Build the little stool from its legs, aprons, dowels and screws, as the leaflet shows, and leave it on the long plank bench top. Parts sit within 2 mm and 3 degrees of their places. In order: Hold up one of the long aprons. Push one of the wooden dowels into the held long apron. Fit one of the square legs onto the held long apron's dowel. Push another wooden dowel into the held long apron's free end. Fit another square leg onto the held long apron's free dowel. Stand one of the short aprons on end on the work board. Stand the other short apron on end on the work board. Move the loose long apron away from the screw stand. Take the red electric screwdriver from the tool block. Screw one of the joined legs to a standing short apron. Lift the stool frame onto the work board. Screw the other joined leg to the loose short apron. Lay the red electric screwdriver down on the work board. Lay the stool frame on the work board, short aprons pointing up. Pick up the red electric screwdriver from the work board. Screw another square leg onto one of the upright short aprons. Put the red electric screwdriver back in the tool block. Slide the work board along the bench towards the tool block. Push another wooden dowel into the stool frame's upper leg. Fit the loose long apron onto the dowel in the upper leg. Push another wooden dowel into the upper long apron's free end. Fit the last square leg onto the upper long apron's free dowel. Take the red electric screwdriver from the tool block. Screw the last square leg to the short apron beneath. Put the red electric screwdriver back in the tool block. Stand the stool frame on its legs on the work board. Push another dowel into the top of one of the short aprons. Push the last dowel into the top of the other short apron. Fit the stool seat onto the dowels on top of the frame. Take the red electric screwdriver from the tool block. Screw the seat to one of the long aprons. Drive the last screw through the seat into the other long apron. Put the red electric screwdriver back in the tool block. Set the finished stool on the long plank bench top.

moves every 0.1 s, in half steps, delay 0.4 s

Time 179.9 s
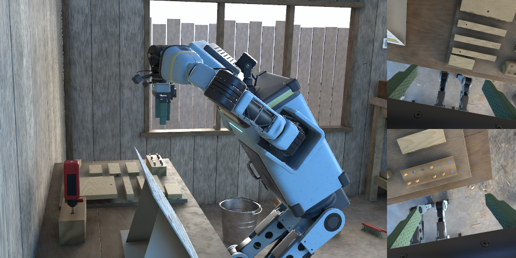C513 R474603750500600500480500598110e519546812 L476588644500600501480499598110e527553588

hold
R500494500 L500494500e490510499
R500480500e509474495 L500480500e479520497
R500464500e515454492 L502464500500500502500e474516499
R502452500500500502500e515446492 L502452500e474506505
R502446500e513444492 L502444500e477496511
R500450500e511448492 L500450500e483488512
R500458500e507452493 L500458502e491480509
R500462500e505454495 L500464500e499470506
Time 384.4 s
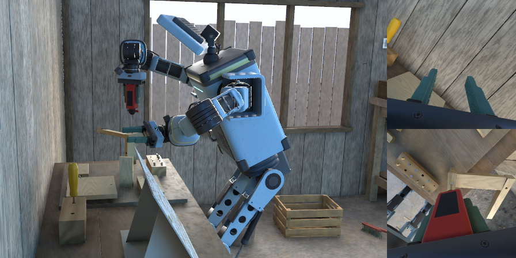C513 R438589749500600502406500533042e441548824 L444607676410487458464464586048e513585631

L536500574440502506500e511564519
L536502574440502506500e518562518
L536502576442502506500e524558515
L536504576442502506500e518548516
L534506574442500504500
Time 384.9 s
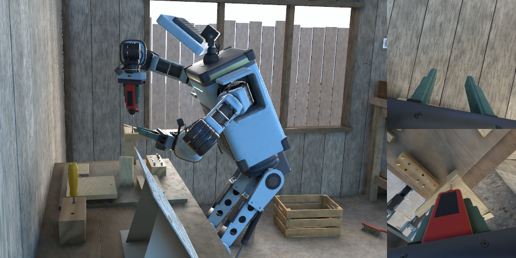C513 R438589749501600502406500533042e441548824 L453607694411464473469506595048e511599635

L524520572443496499500
L513534567445490495500
L506546560444484491500e477536537
L501554556446480489500e476538544
L497556553448478487500e490548546
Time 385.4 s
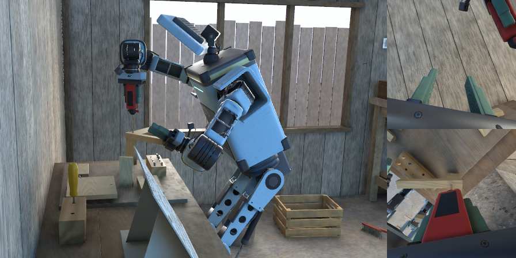C513 R439589749501600502406500533042e441548824 L462608714412452497469553579048e515613640

L496552543452476484500e509552541
L494542515458472473500
L492528485467466466500e523532519
L493514463475462461500e544538514
L496510452480460458500e559546518
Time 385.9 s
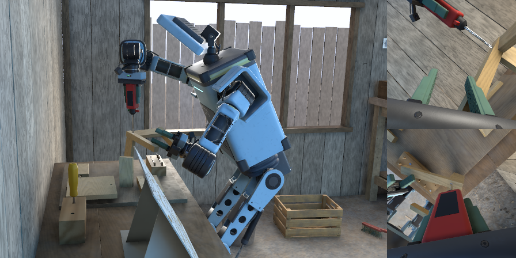C513 R439589749502600502406501533042e441548824 L464621729408462504466586538048e510624650

L498506456485466464500e549540522
L499504466488474473500e531530522
L500502482494486485500e516518514
L499500494
hold
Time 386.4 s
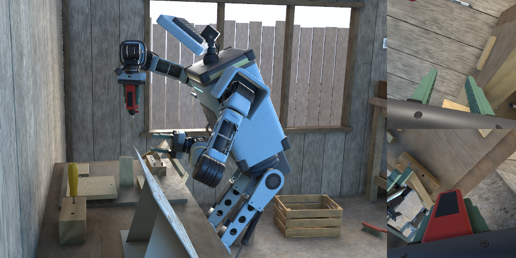C513 R438589749501600502406500533042e441549824 L462626723403492479491599506048e519635656

hold
hold
hold
hold
hold
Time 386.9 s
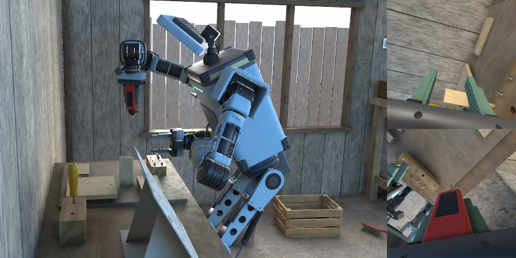C513 R438589749501600502406500533042e441548824 L462627719404501471500600502048e523639659

hold
hold
hold
B496500500
B485500500
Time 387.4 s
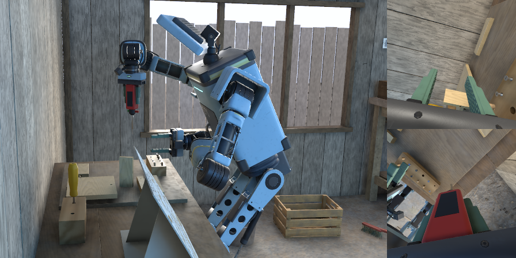C513 R438589749501600502406500533042e441548824 L462627719404500471500600502048e523639659

B470500500
B456500500
B446500500
B441500500
B440500500
B444500500
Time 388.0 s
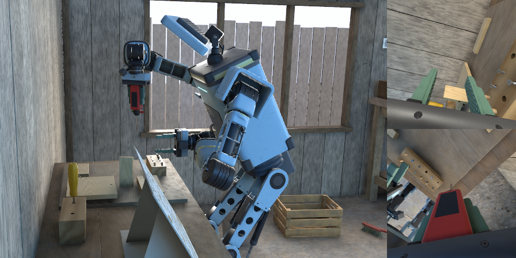C513 R445590751501600502406501533042e447549826 L469627721404501471500600502048e529639661

B452500500
B463500500
B477500500
B491500500
hold
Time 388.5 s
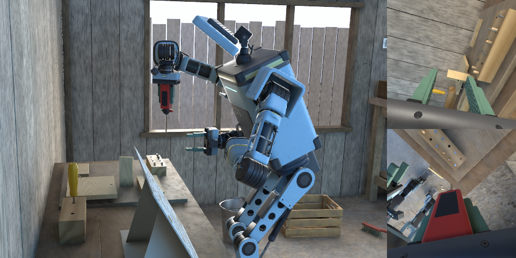C513 R477589758500600501406500533042e476548832 L500627728404500471500600502048e559639667

hold
hold
hold
hold
hold
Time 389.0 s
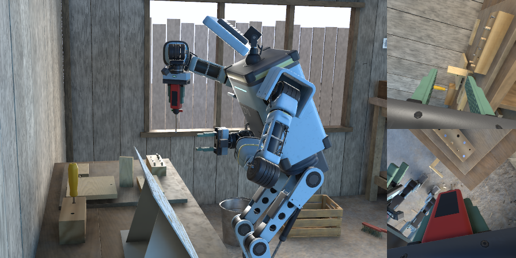C513 R484589759501600501406500533042e487548835 L508627729404501471500600502048e570639670

hold
hold
hold
B499499500
B498495500
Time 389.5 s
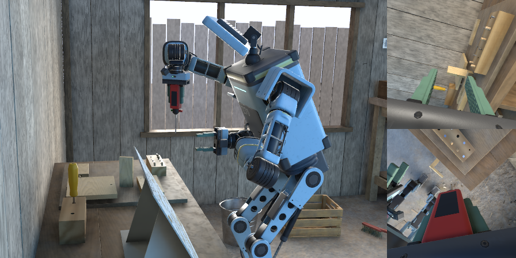C513 R484589759501600502406500533042e487548835 L508627729404500471500600502048e570639670

B495490500
B492485500
B490481500
B488477500
B486473500
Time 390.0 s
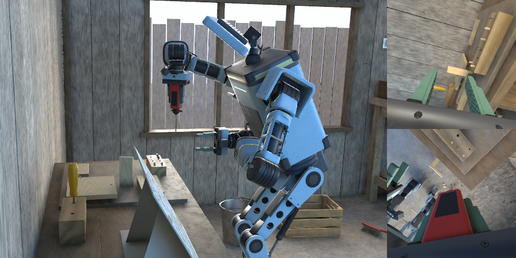C513 R485589760501600502406500533042e487548835 L508627730404501471500600502048e570639670

B484470500
B483467499
B482465499
B481464500
B480463500
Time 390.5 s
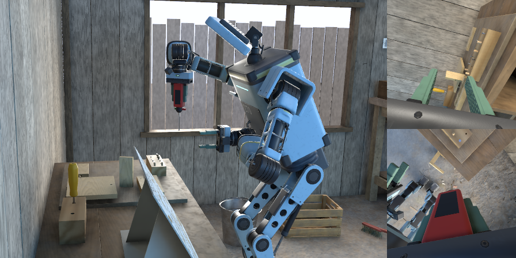C513 R488589774501600502406500533042e490548847 L512627744404500471500600502048e573639682

B480463500
B480463500
B481464500
B482465499
B483468499
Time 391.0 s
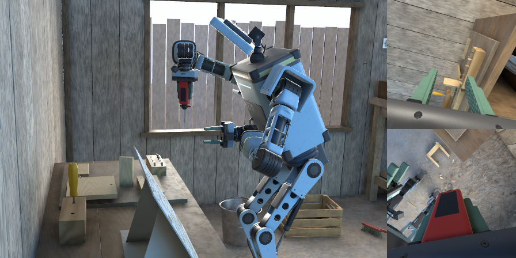C513 R494589795501600502406500533042e496548868 L518627765404500471500600502048e579639703

B485471500
B487474500
B489478500
B491482500
B493487500
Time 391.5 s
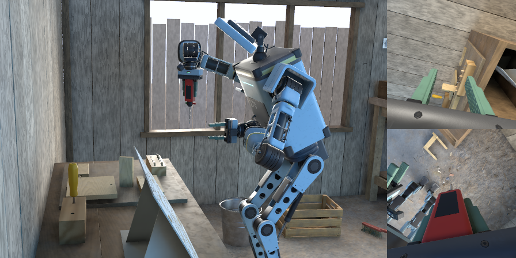C513 R500589817501600501406500534042e503548892 L524627787404500471500600502048e585639727

B495492500
hold
hold
hold
hold
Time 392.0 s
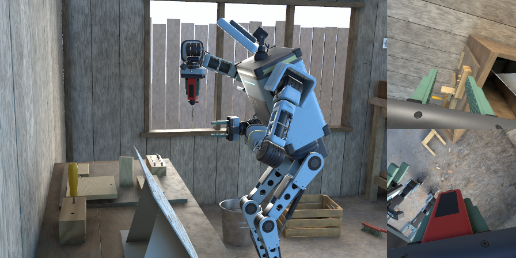C513 R503589827501600501406500534042e505548901 L526627796404500471500600502048e587639736

hold
R499506534500508500500 L493530481505502489508e534496479
R493516568500518500500 L487566459509506477500e552482455
R491520586500522500500 L480594442513508464500
R491520588500524500500 L477610432515510458500
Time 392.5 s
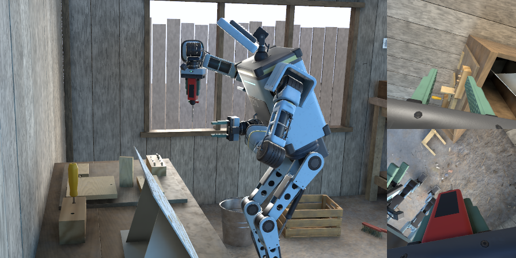C513 R503589827501600502406500534042e505548902 L526627796404500471500600502048e588639736

R490520588500524500500 L478622424516510453500
R490522590502524500500e516514587 L482626424520510451500e525426432
R492520590502524500500e521512586 L491624431521512445500e514424442
R491520588500524500500e525516583 L502622437522514439500e508430453
R491520586500522500500e529518579 L515610448522512437500e501440466
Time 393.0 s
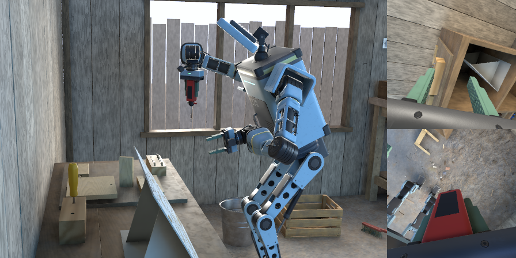C513 R501594845501600501413500549042e505551919 L521649783407530479528595511056e598631724

R491520582502520498500e532518572 L523598459522512439500e491452475
R492516578502520500500e533516566 L528590466523512443500
R494518573500520500500e534518562 L532588468521512445500
R493514570500520500500e536516562 L534588467519512449500
R493516570500518500500e538514556 L536602467520510451500
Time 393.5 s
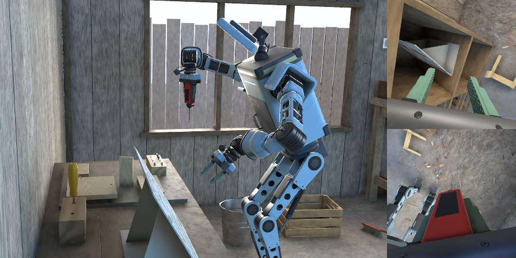C513 R498600869501600501426500567042e511556942 L521680766434575497573565522056e602613710

R492516564502516500500 L540614464518508455500
R495506539500510500500 L538618465514506466500
R500500512 L536616465511506474500
L530596470508504481500
L521568477504502487500
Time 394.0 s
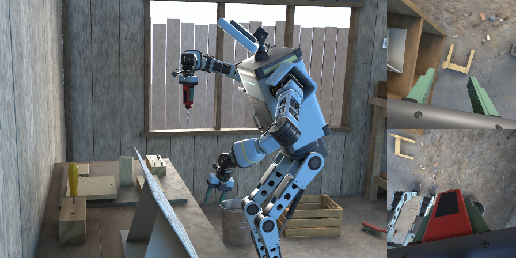C513 R496605889501600501439500579042e521561959 L530706757476595518596520521056e595608709

L513536488
hold
R500498500
hold
hold
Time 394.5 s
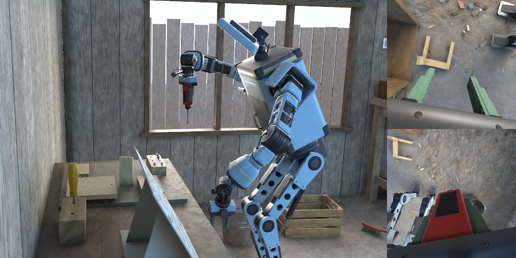C513 R496606892501600501441500581042e524562962 L538731749495596526598500519056e588619717

hold
R500498498
hold
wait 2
R500500500 L500502500
R500506500e496516499 L502508502e502510500
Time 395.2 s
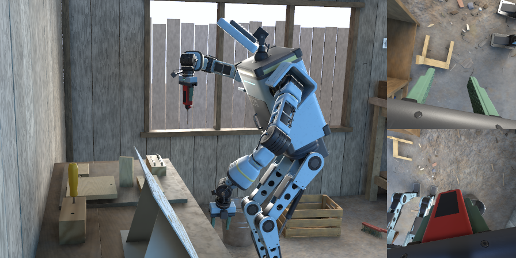C513 R496606892501600500441500581042e524562962 L538731749495596526598500519056e588619717

R500514500e492532497 L504516501e508522499
R500522500e490542497 L504524501e510532499
R500524500502500500500e490546497 L502526500500500500500e508536499
R500532500e490552497 L502534500e508542499
R500536500e492556499 L502538500e508546499
R500542500e492558501 L500544500e506550501
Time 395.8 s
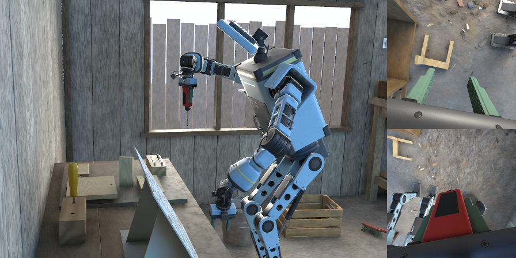C513 R495609892502600501441501581042e523566962 L538734749495596526598500519056e589622717

R500546500e494560501 L498548500500500500500e503552504
R500546500e494558501 L500548500e503552504
R500540500e494552501 L500542500e504546501
R500536500e494548499 L498538498e504542499
R500536500e494548499 L498538500e502542500
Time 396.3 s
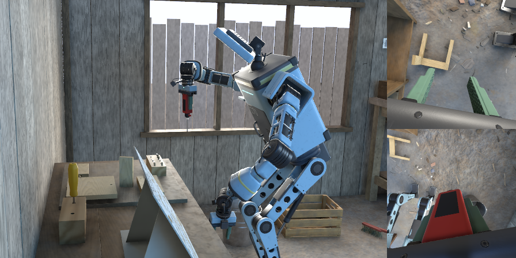C513 R495619892502600501441500581042e521580961 L539744749495596526598500519056e591633717

R500538500e496548501 L498538500e502542500
R500536500e496546501 L500538500e502540498
R500536500e494548499 L500538500e502542498
R500538500e494550499 L500542500e502544500
R500542498e494550499 L500544500e502546502
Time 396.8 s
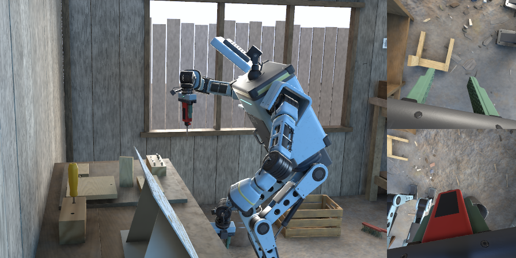C513 R495630892502600501441500581042e519594961 L539756749496596526598499519056e592646718

R500540500e494548501 L498542500e500544500
R500542500e494550501 L500542500e500544500
R500540500e494550501 L500542500e502544500
R500538500e494548499 L500542500e502544498
R500540500e494550499 L500544500e500544498
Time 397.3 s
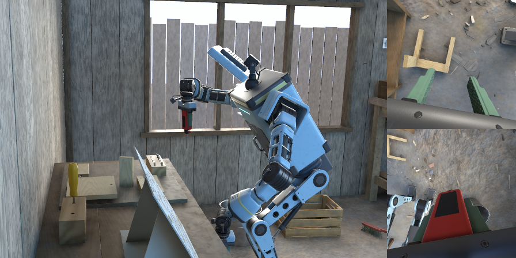C513 R495642891502600501441500581042e518608961 L539767749496596526598499519056e592657718

R500542500e494550499 L500544498e500544498
R500542500e492550499 L500542500e500544498
R500540500e492550499 L500540500e501544496
R500542500e492552499 L500544500e502546498
R500540500e492550499 L500544500e500546498
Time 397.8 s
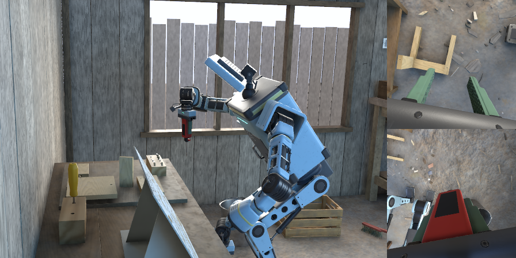C513 R495653892502600501441500581042e516621961 L539779749496596526598499519056e592669717

R500540500e490550499 L502542500e499542496
R498538498e490550499 L500540500e499542494
R498538498e490550497 L498538500e499542494
R500536500e490548499 L500538500e501542494
R502540500e490550499 L502542498e499544494
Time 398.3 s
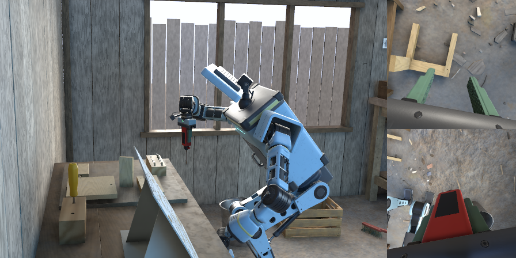C513 R495665892502600501441500581042e514635961 L539790749496596526598499519056e593681717

R500538500e490550499 L500540500e499544494
R500536500e488550498 L498536500e499542494
R500536500e488550498 L500538500e499542494
R500538500e488550498 L500542500e499544494
R500538500e488550498 L498540498e499544494
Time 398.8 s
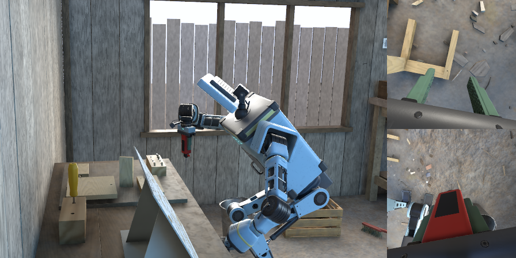C513 R495676891502600501441500581042e511648960 L539801749496596526598499519056e593693715

R500538500e490550499 L498540500e499544494
R500540500e490548499 L500542500e499544496
R500536500e490542499 L500538500e499540494
R500536500e492540501 L498538500e499540494
R500536500e492540501 L498538498e499540496
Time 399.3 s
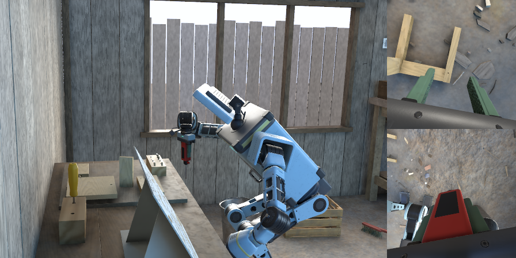C513 R495686891502600501441500581042e508662960 L538811749496596526598499519056e593704714

R500536500e492540501 L498540500e500540498
R500534500e494538501 L498538500e500538498
R502534500500502502500e494538501 L498536500500500502500e500536498
R502528500e494536501 L498530500e502532498
R502522500e496528501 L500524500e502526498
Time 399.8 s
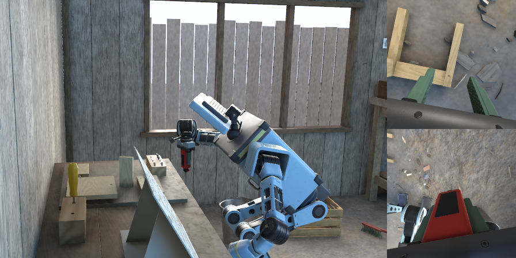C513 R495698891502600501441500581042e505676960 L538823749496596526598499519056e592717712

R500516500e498520500 L500518500e502520502
R500510500e500514502 L500512500e503512504
L500506500e503506504
hold
R500500500
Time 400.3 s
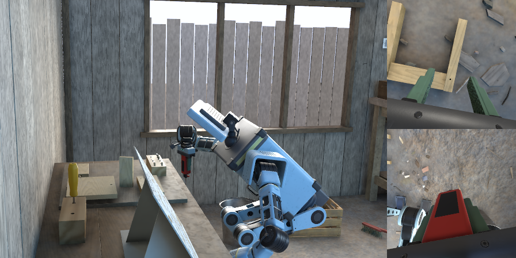C513 R496705892501600501441500581042e504683960 L538830749495596526598500519056e592724712

hold
hold
L503524504498500500500
L505550507
L508566513498500498500
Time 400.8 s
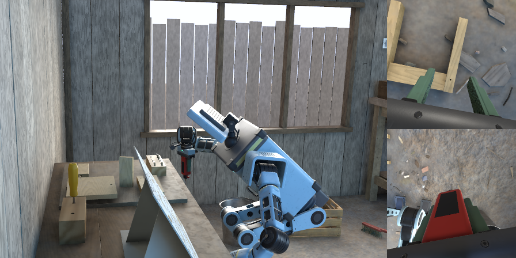C513 R495706892501600501441500581042e504685960 L538831749495596526598500519056e593726713

L506568511
L504560512498500500500
L501548510
L499540508
L497538508
